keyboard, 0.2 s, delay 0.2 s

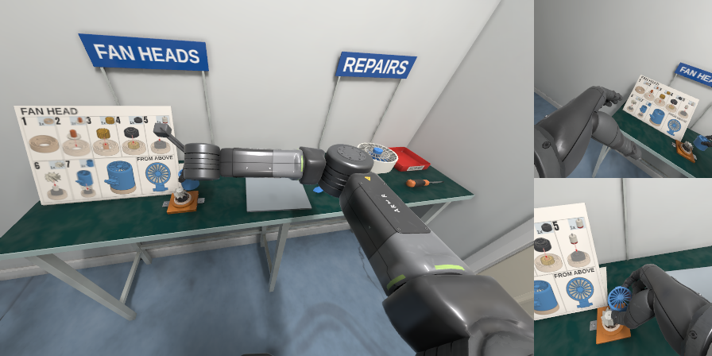R -221 355 434, -62 77 17, 26 0 96, 30, tips 14 15 124, 14 77 125, 6 45 63, -10 42 56, -22 42 51. L -525 198 12, 34 50 79, 84 22 -50, 96, tips 15 12 123, 21 -106 124, 4 -106 125, -13 -107 122, -28 -104 102. Base. Head -25 32. Camera 482, 4 64 77, 100 -7 0

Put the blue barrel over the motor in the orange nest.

R> a4 f9 s1 x15
